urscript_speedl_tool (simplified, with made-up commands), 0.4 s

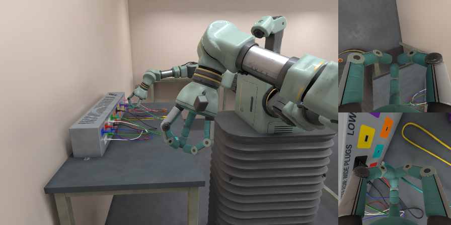R -246 378 1330, -53 85 1, 85 53 -2, 0, tips 0 -5 131, 7 3 132, -7 3 132. L 21 217 421, -35 93 -14, -85 -38 -36, 12, tips 0 14 132, 12 -7 132, -12 -7 133. Base. Camera 487, 0 30 95, 100 2 0

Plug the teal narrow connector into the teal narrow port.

right: speedl(in_tool([-0.010, 0.014, 0.156, 0.06, -0.01, -0.04]), a=5)
right: rq_move(228)
right: set_thumb([0.000, 0.000, 0.000])
right: set_index([0.000, 0.000, 0.000])
right: set_middle([0.000, 0.000, 0.000])
left: speedl(in_tool([0.000, 0.001, 0.001, 0.00, 0.00, 0.00]), a=5)
left: rq_move(232)
left: set_thumb([0.000, 0.000, 0.000])
left: set_index([0.000, 0.000, 0.000])
left: set_middle([0.000, 0.000, 0.000])
set_base([0.000, 0.000, 0.000])
